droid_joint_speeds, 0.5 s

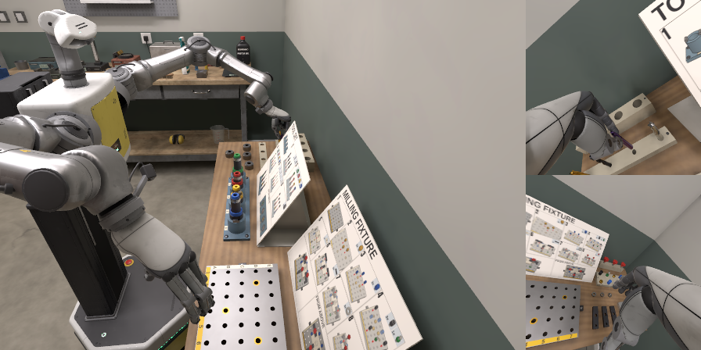R joints 46 133 -61 108 -82 43 -141, 413 -617 294, 0 0 -100, 81 -59 0, 104, tips 9 -10 133, 25 112 135, 7 113 135, -11 113 131. L joints 89 65 -98 86 -111 42 -123, 733 276 132, 7 0 -100, -100 -2 -7, 0, tips 17 -39 134, 17 -60 135, 7 -48 71, -11 -45 62. Torso joints 688. Base. Camera 524 -953 735, 8 83 -55, 100 -10 0

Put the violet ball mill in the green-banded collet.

[0.00, 0.00, 0.00, 0.00, 0.00, 0.00, 0.00, 0.00, 0.000, 0.000, 0.000, 0.000, 0.000, 0.000, 0.000, 0.000, 0.000, 0.000, 0.000, 0.000, 0.27, 0.05, 0.05, 0.59, -0.13, 0.42, 0.50, 1.00, 0.000, 0.000, 0.000, 0.000, 0.000, 0.000, 0.000, -0.002, -0.005, 0.000, -0.001, -0.002, -0.001, 0.000, 0.000, 0.000]
